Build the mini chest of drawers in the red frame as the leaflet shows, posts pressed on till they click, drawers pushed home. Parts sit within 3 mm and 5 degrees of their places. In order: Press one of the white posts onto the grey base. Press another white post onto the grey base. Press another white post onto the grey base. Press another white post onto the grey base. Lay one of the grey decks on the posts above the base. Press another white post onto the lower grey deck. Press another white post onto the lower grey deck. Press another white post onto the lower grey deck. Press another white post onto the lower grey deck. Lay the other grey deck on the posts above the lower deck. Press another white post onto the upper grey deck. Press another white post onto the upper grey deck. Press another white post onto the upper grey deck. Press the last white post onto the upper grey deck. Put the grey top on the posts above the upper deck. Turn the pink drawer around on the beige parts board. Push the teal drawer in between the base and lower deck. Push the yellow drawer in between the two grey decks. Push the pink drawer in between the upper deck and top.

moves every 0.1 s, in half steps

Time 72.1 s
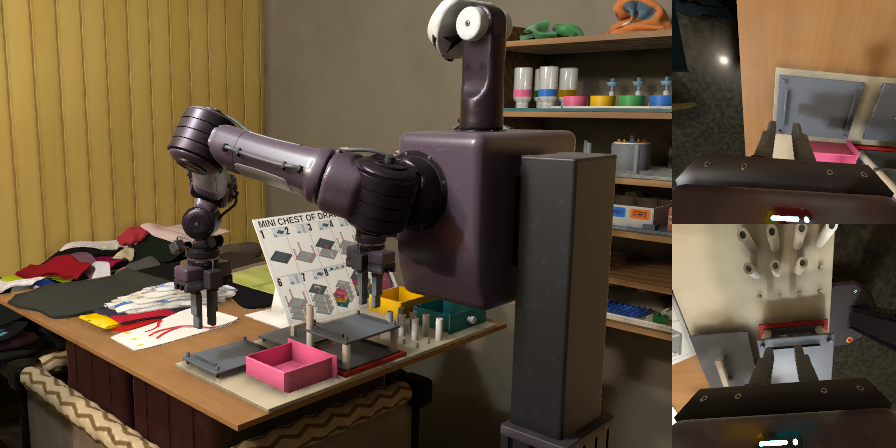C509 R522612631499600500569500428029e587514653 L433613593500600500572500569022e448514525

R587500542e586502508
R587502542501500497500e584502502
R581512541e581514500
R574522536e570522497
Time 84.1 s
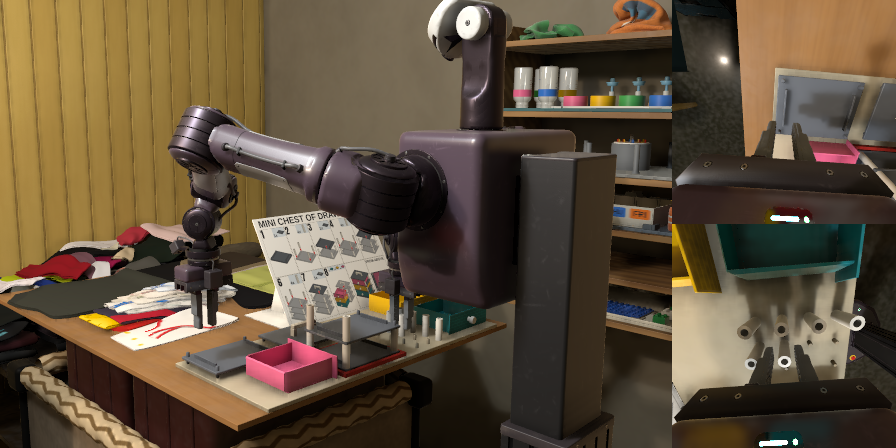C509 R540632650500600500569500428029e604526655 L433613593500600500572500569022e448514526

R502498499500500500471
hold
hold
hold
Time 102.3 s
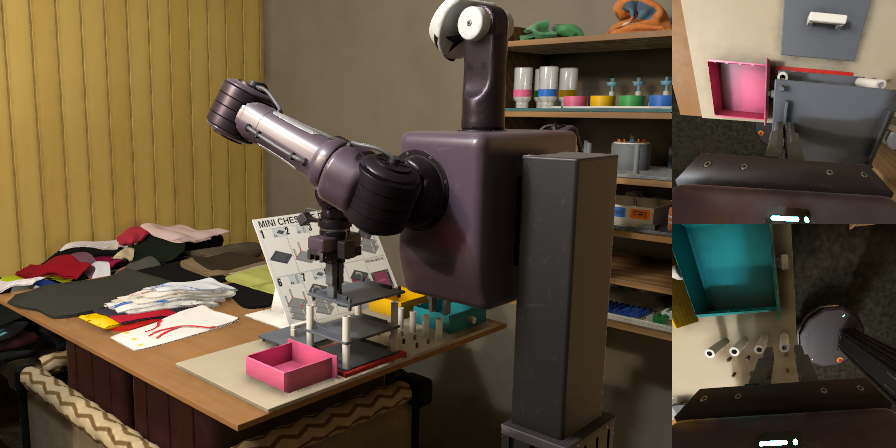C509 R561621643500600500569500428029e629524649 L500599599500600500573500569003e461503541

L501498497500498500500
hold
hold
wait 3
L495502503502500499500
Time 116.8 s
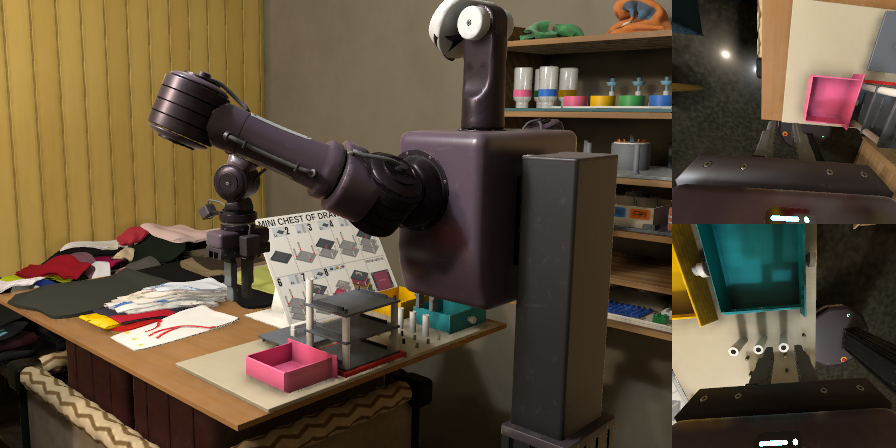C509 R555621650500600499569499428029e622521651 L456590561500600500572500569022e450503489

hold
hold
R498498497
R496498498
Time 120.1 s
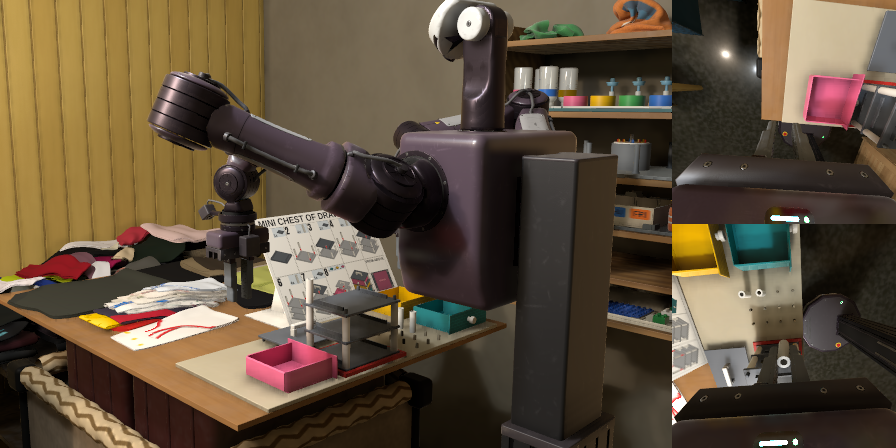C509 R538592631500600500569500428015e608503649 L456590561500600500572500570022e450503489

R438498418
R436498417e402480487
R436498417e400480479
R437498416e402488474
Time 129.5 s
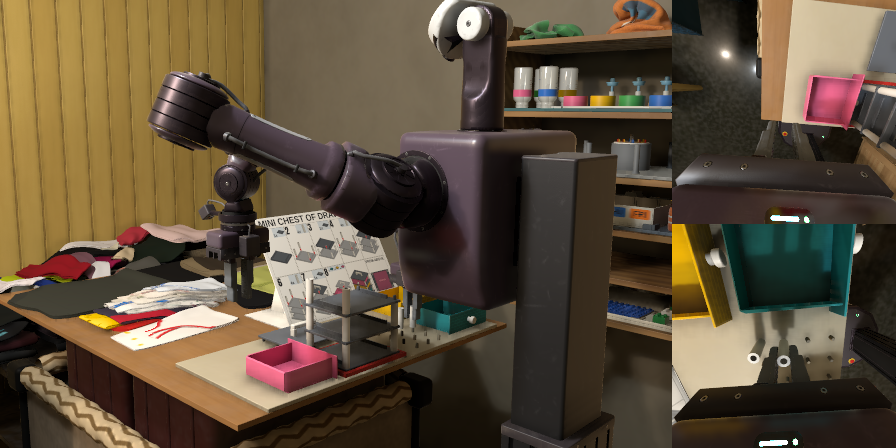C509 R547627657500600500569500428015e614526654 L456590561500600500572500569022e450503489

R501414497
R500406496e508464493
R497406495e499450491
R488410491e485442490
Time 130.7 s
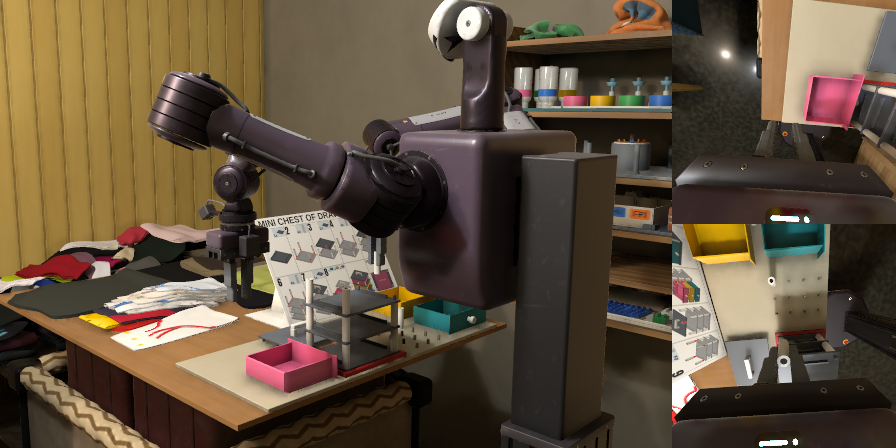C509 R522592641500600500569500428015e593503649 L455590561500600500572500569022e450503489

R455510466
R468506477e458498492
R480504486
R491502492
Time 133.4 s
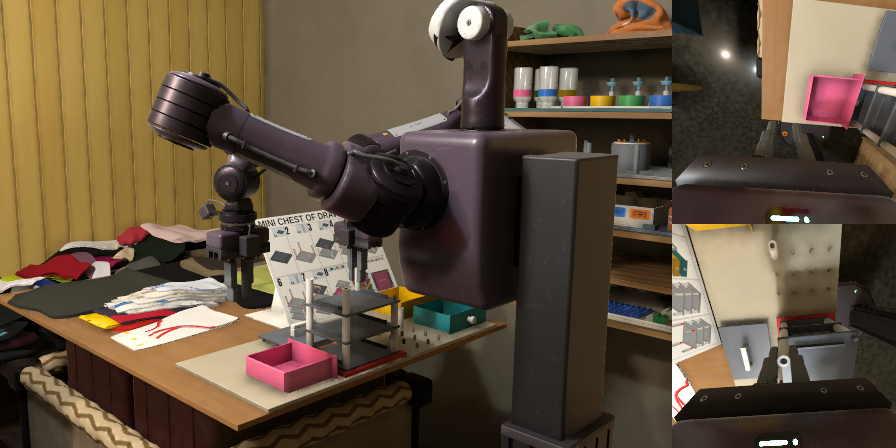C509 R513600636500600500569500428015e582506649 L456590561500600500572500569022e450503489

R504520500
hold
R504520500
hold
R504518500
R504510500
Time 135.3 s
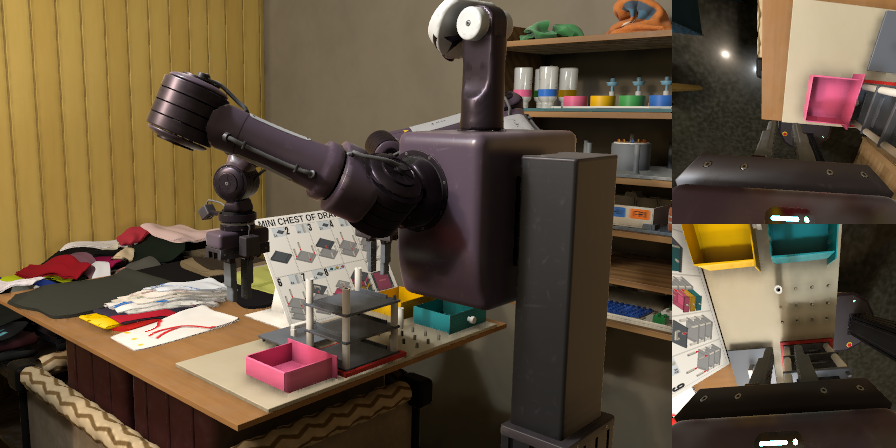C509 R527598651500600500569500428029e599506651 L456590561500600500572500569022e450503489

R564526567
R556546560e533520504
R537568541e509528508
R522582522e499548514
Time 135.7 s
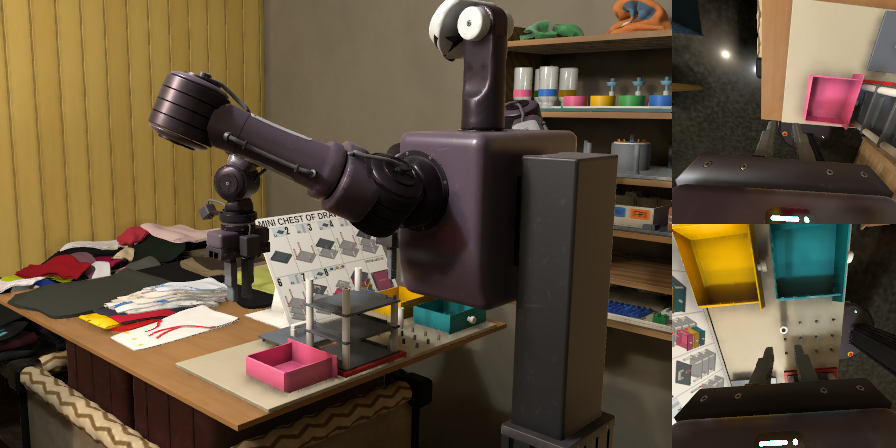C509 R539608664500600500569500428029e607511652 L456590561500600500572500569022e450503489

R511574507e489548513
R503552501e489536509
R501524497e491520505
R502506496
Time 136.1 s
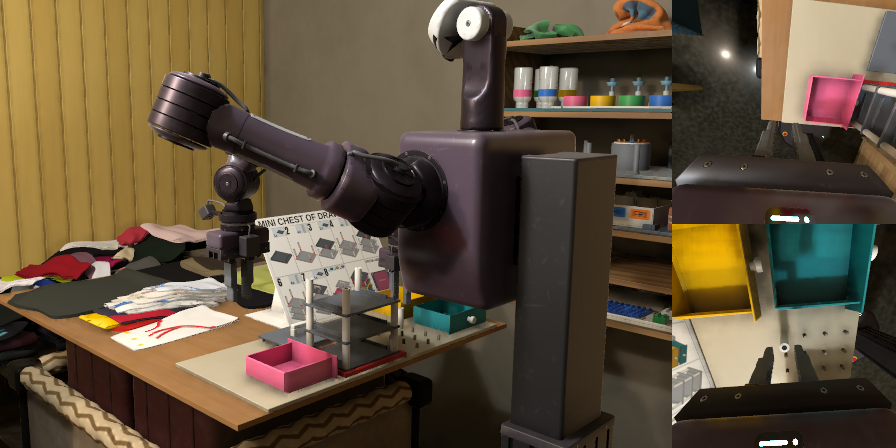C509 R541621665500600500569500428029e607519654 L456590561500600500572500569022e450503489

hold
hold
hold
hold
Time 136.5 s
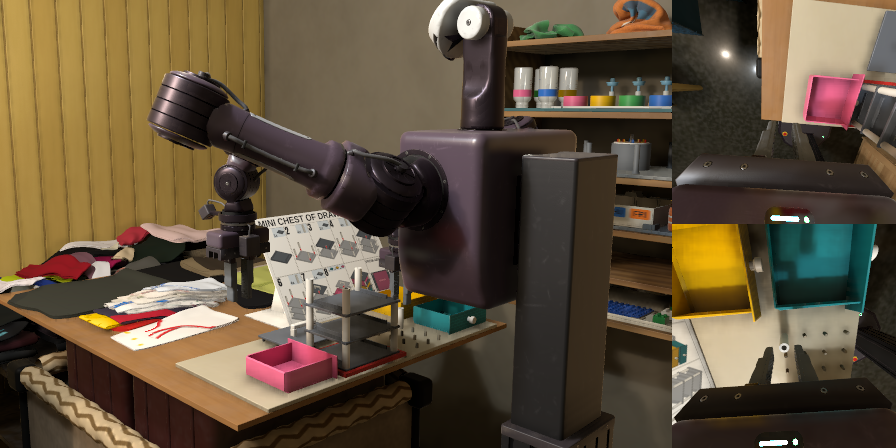C509 R541621665500600500569500428029e607519654 L456590561500600500572500569022e450502489

R499498498
hold
R499498498
hold
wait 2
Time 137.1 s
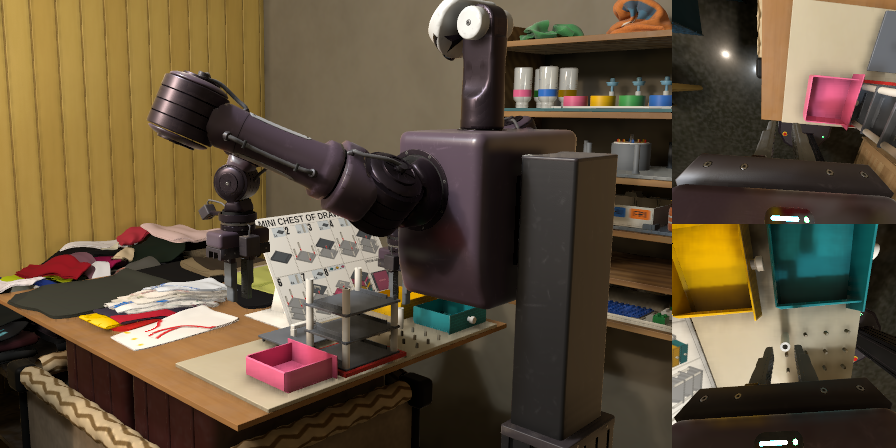C509 R540621665500600500569500428029e607519654 L456590561500600500572500569022e450502489

R501520497
R501542495e482530506
R501550495e482536506
R502544499500500500500e484532505
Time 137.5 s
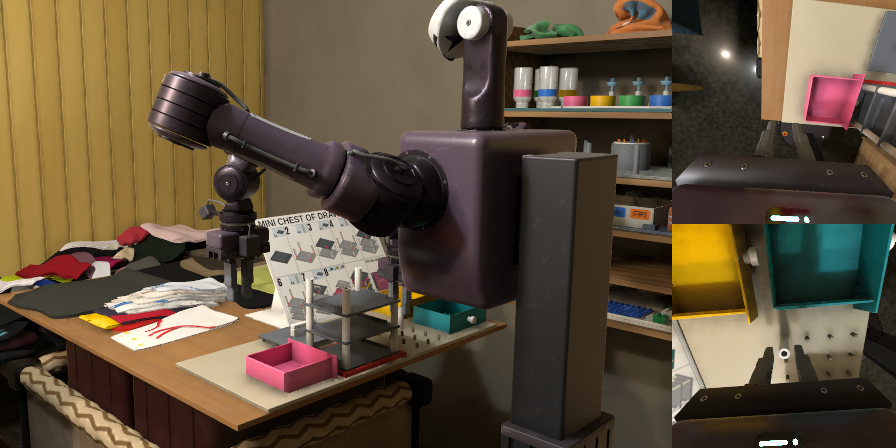C509 R540628664500600500569500428029e605524655 L456590561500600500572500570022e450503489

R502524499
hold
hold
R502498499500500500471
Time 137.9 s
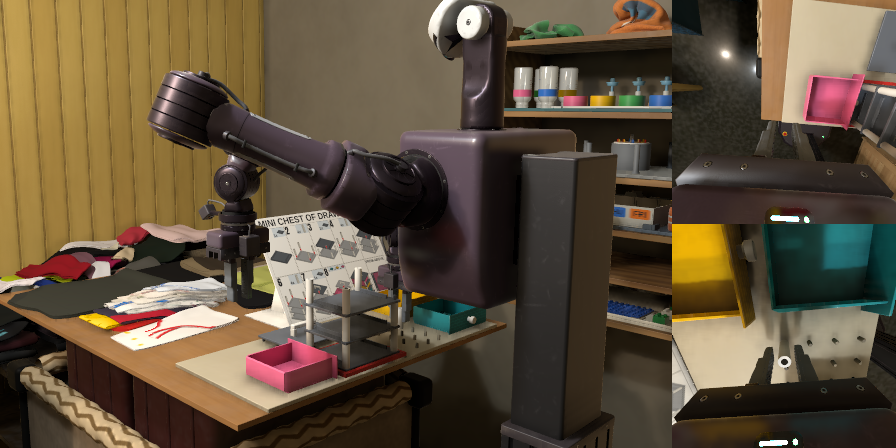C509 R540632664500600500569500428029e605526655 L456590561500600500572500569022e450502489

hold
hold
hold
hold
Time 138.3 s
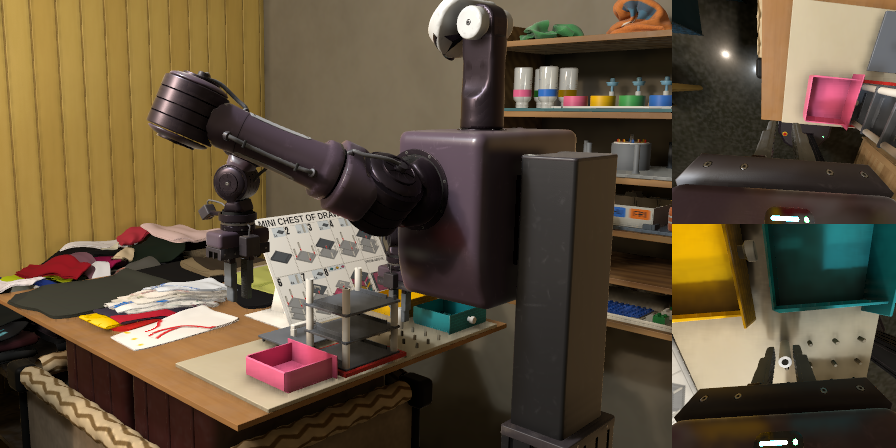C509 R540632665500600500569500428018e604526655 L456590561500600500572500569022e450502489

hold
R501494497
R501474497
R502450499
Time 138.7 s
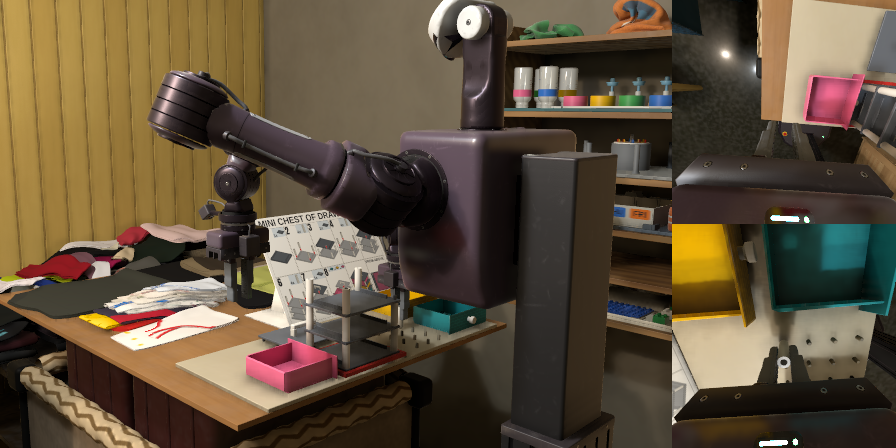C509 R540631664500600500569500428015e605525655 L456590561500600500572500569022e450502489

R501424497
R501404497
R499398491e508456491
R499402482e502446487
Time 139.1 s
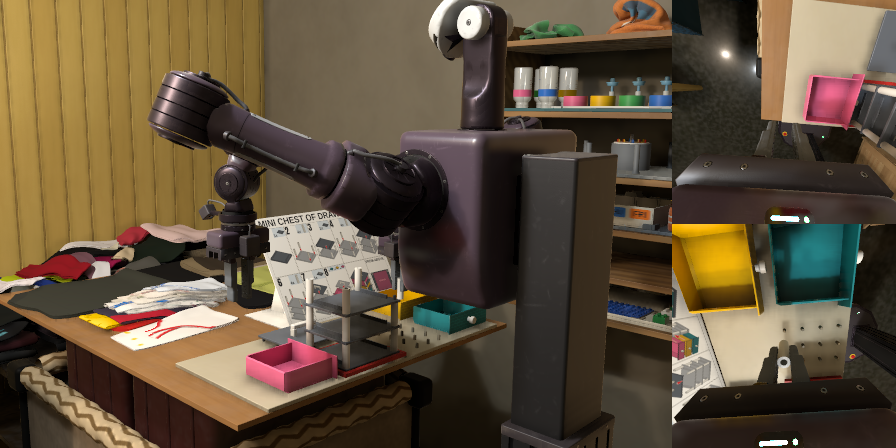C509 R540610664500600500569500428015e610518654 L456590561500600500572500569022e450503489

R496412470e499448487
R494424453e494446485
R492448435e489458488
R488468424e482466489
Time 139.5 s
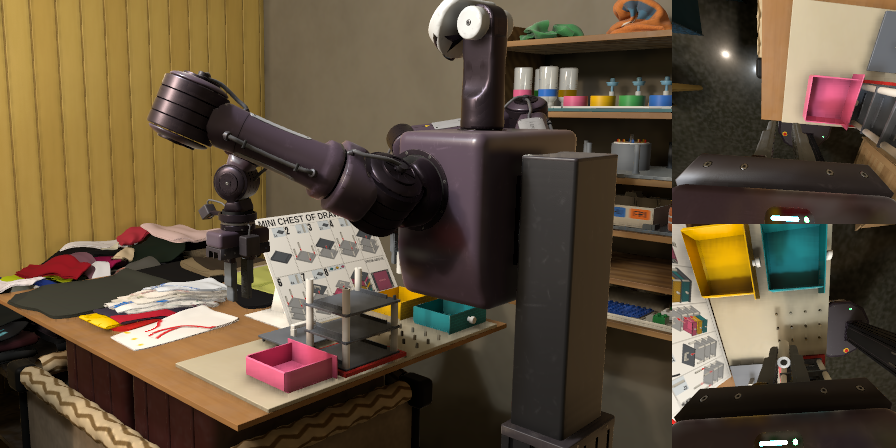C509 R538594654500600500569500428015e610507650 L456590561500600500572500569022e450502489

R487484413e475468489
R487494406e468476493
R487498401e464486498
R487500401e457488497
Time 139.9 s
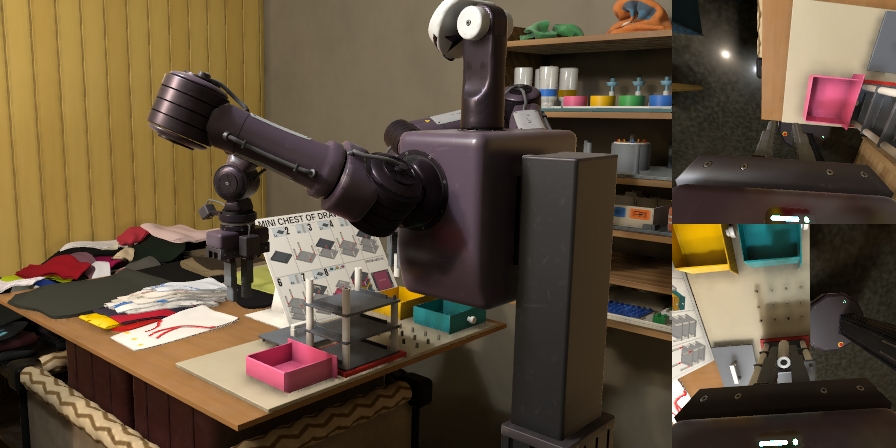C509 R535591637500600500569500428015e604501649 L456590561500600500572500569022e450502489

R488506415
R491510433
R495508455
R498504469
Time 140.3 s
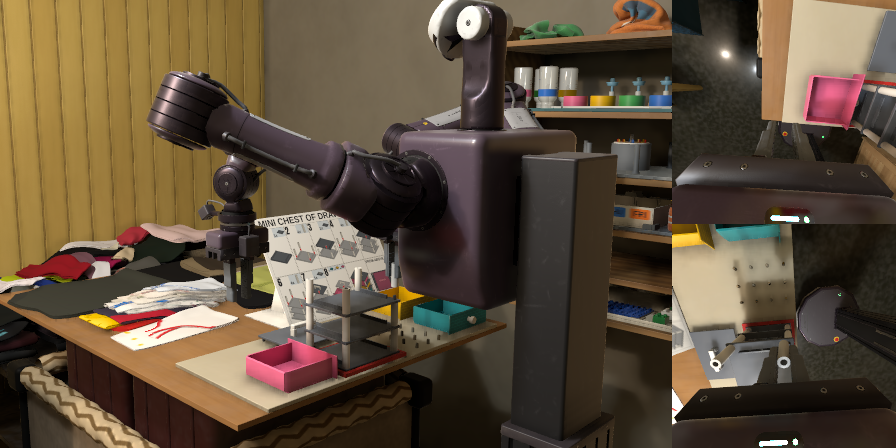C509 R532593619500600500569500428015e596500648 L455590561500600500572500569022e450503489

R501502481
R501502490
R501502497
hold
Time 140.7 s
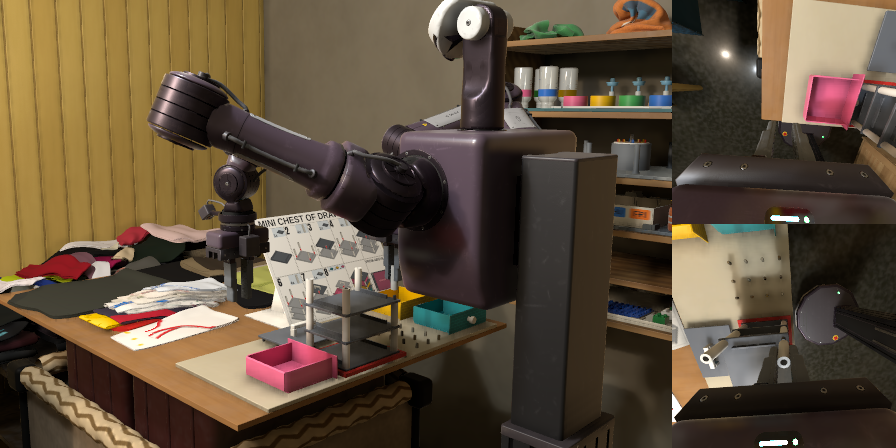C509 R532594616500600500569500428015e594500648 L456590561500600500572500569022e450503489

hold
hold
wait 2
R503498498
hold
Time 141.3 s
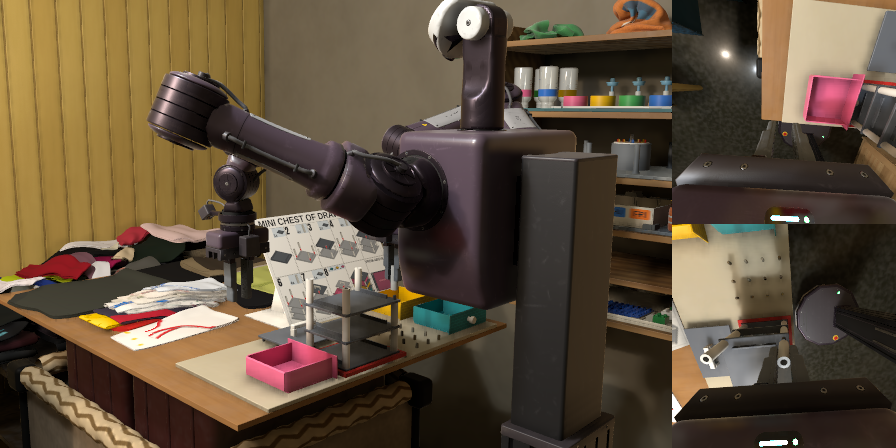C509 R532594616500600500569500428015e594500648 L455590561500600500572500569022e450503489

R504500500
hold
hold
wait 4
R502506499
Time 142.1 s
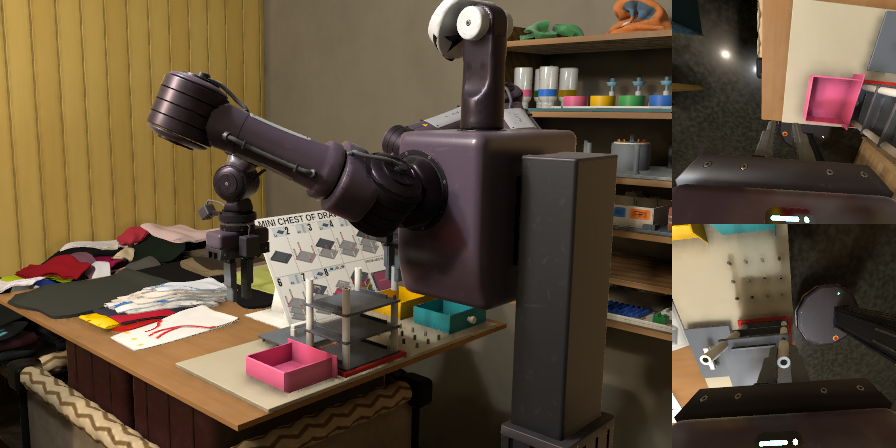C509 R532594616500600500569500428015e594500648 L455590561500600500572500569022e450503489

R502512499
R502512499
R502510499
R502512499
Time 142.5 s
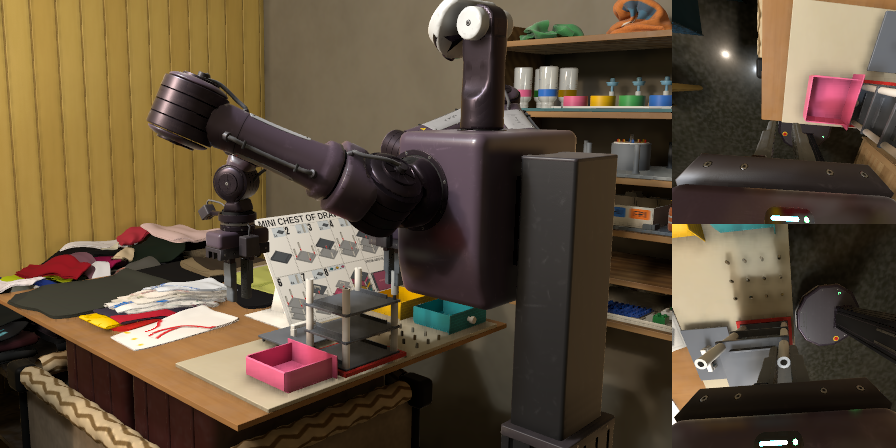C509 R532597616500600500569500428015e593502649 L455590561500600500572500569022e450503489

R502516499
R502516499
R502516499
R502516499
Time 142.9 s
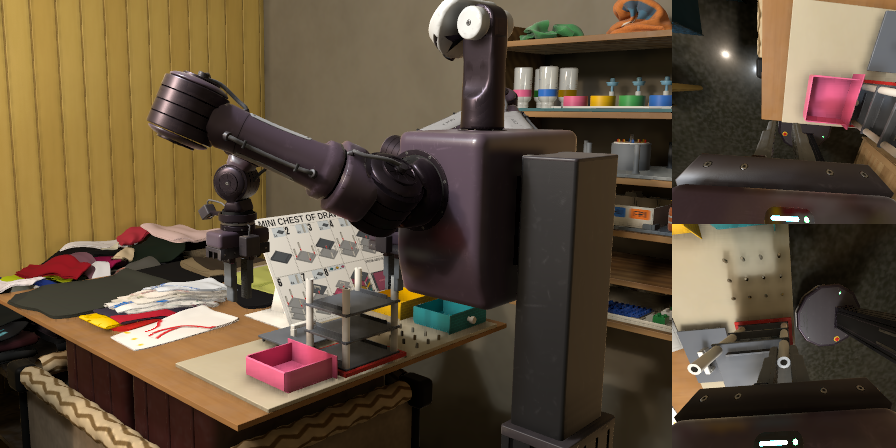C509 R532599616500600500569500428015e592503649 L456590561500600500572500569022e450502489

R502520499
R502520499
hold
hold
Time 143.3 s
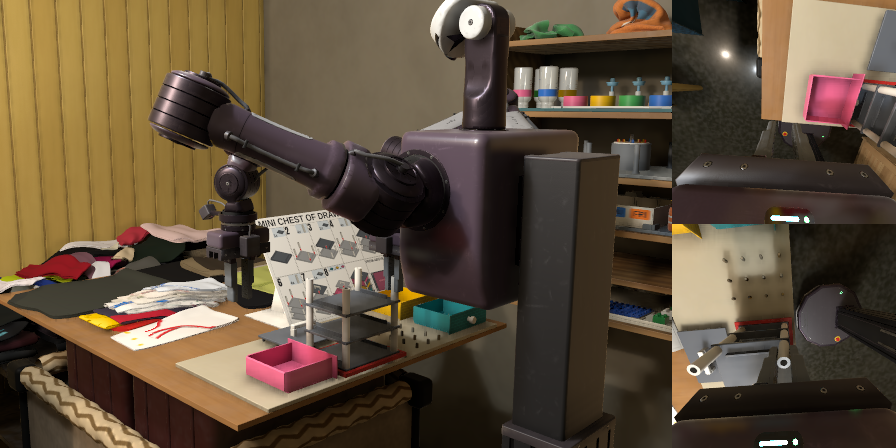C509 R532600616500600500569500428015e592503649 L456590561500600500572500569022e450503489

hold
R503508498
R503500498500500500514e498494497
hold
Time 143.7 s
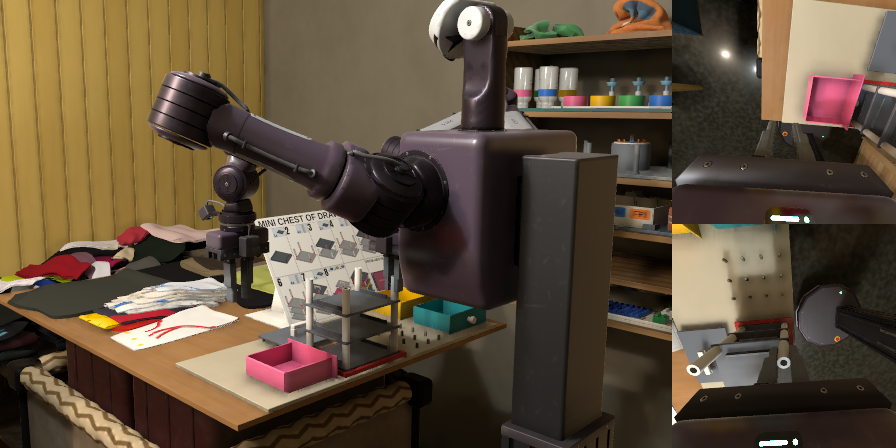C509 R532600616500600500569500428015e592503649 L455590561500600500572500569022e450503489

R503500498
hold
hold
R502498499
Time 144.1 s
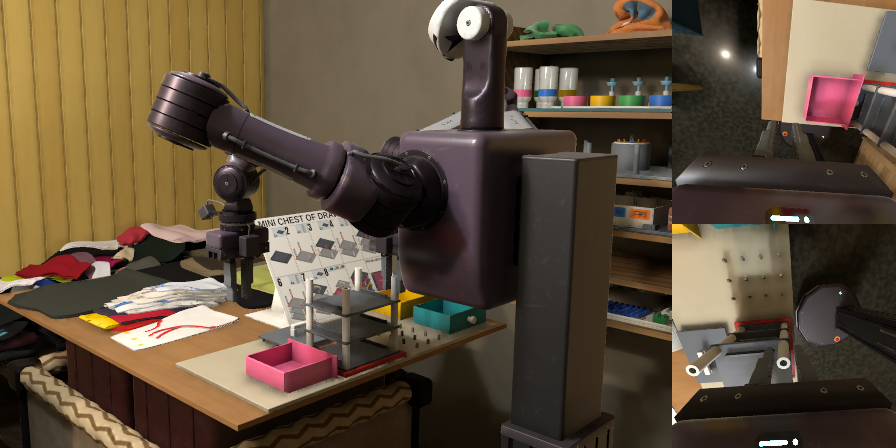C509 R532600616500600500569500428029e592503649 L455590561500600500572500569022e450503489

R502494499
R502476499
R500458500500500500507
R483448510
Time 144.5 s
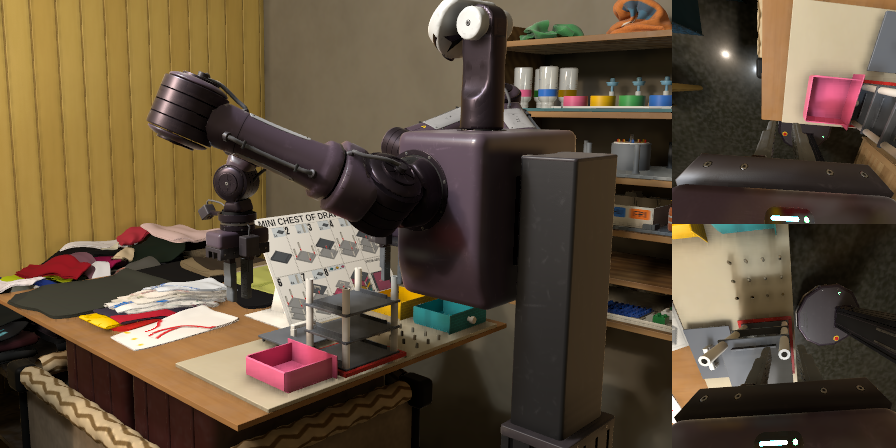C509 R532595616500600500569500428036e594501648 L455590561500600500572500569022e450503489

R461450520
R439470531
R421490539e440490484
R414500543e432494482
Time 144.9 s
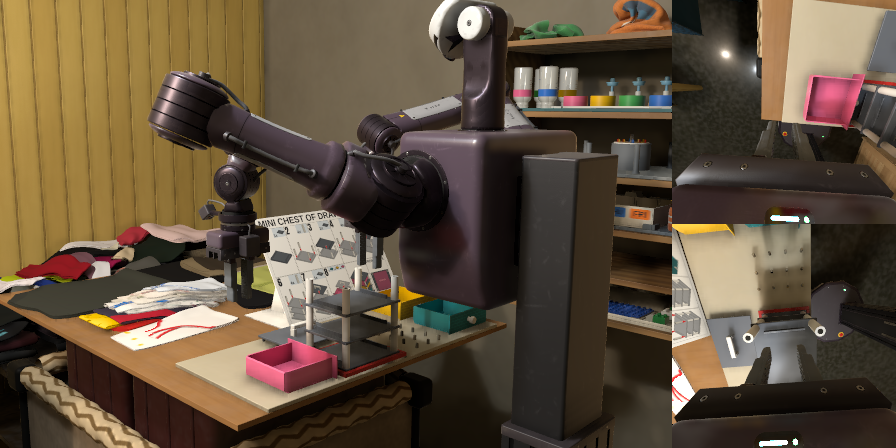C509 R516588624501600500569499428036e586497646 L455590561500600500572500570022e450503489

R413498541e429500481
R417500541e430504478
R418500543
R418502543
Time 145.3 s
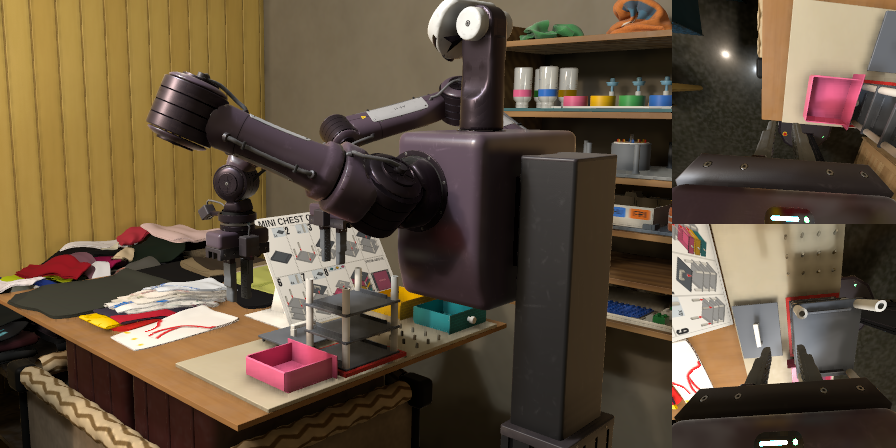C509 R496588634501600500569499428036e570498641 L455590561500600500572500569022e450503489

R420506542
R429530537
R443556529
R469578518
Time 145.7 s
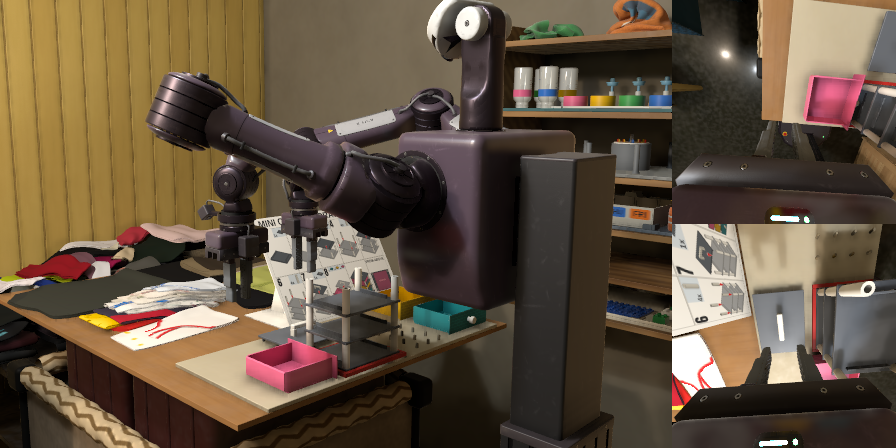C509 R481597642501600500569499428036e555505635 L455590561500600500572500570022e450503489

R492592507e473552502
R503596501e479552503
R504592500e480554502
R504572500
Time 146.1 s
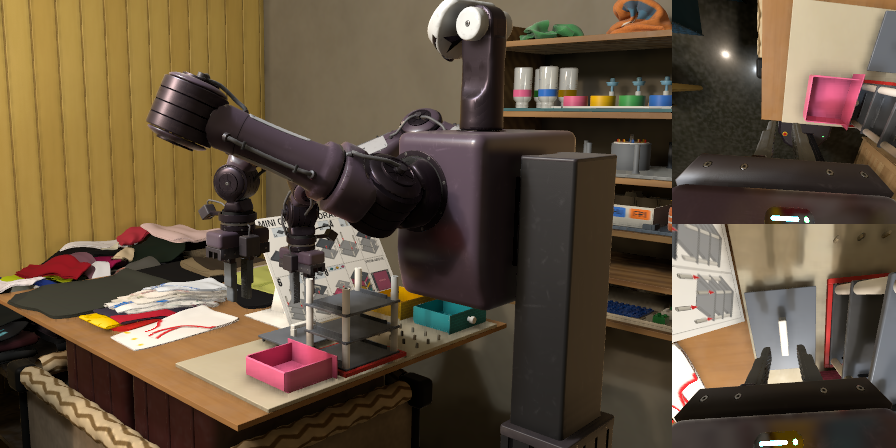C509 R481618642501600500569500428036e550516635 L456590561500600500572500569022e450503489

R504550500
R503524498
hold
hold
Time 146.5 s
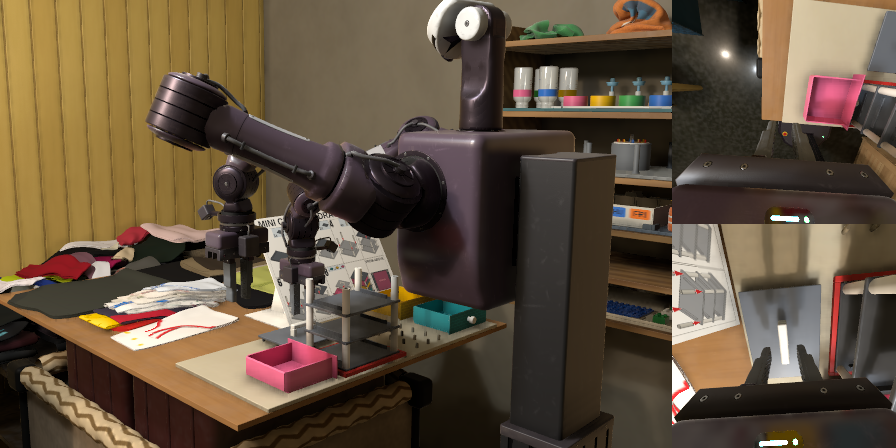C509 R481623642500600500569500428036e549520636 L455590561500600500572500570022e450503489

hold
hold
hold
R504516500
R505532501
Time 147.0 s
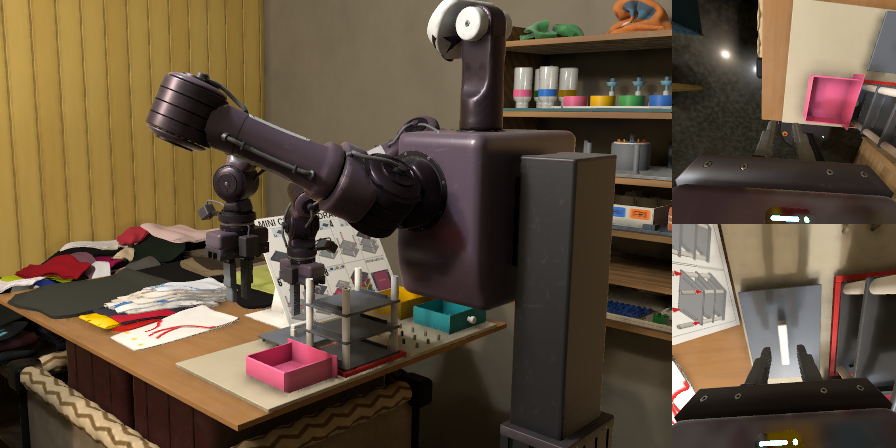C509 R481624642500600500569500428036e549521636 L455590561500600500572500569022e450503489

R505536501
R503530501e493536500
R503518501
hold
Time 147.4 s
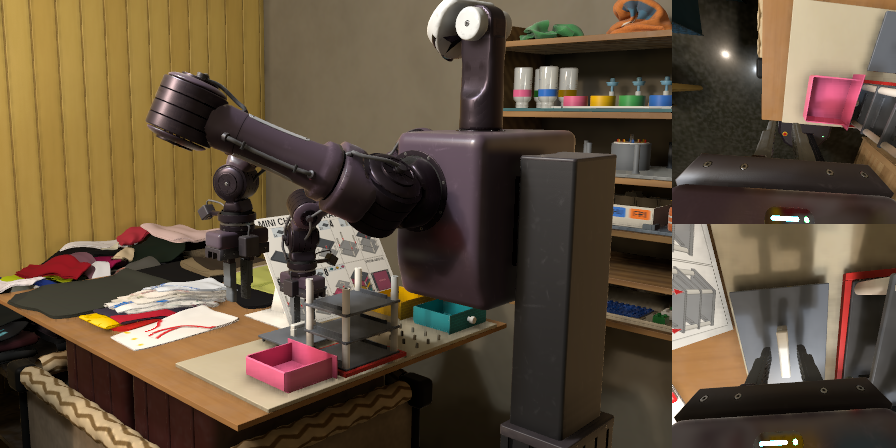C509 R481631643500600500569500428036e548527636 L455590561500600500572500569022e450503489

hold
R503498498500500500464
hold
hold
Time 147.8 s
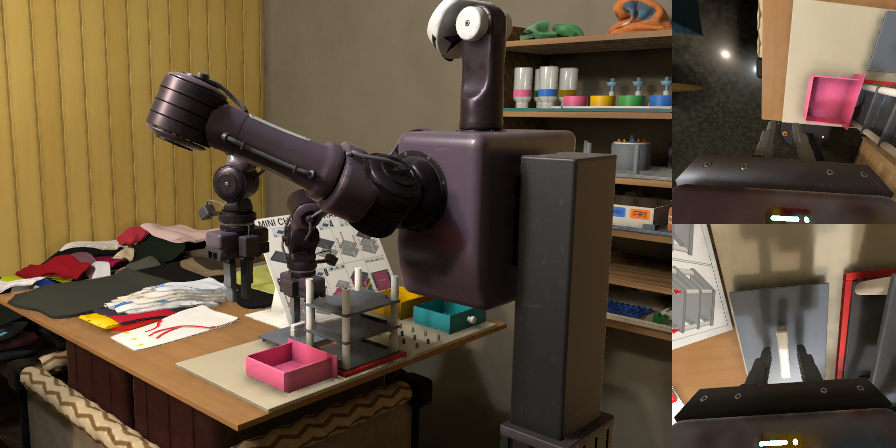C509 R481631642500600500569500428036e548527636 L455590561500600500572500569022e450503489

hold
R504498500
hold
hold
hold
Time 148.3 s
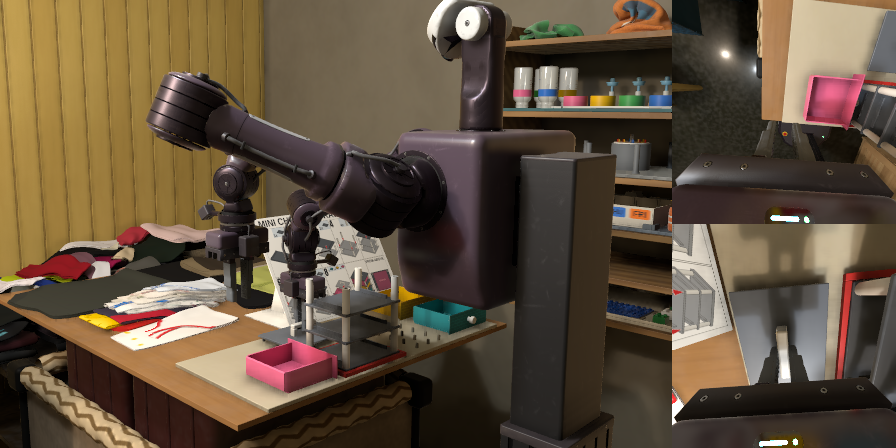C509 R481631642500600500569500428013e548527636 L455590561500600500572500569022e450503489

R504494500
R504478500
R502454499
R502428499
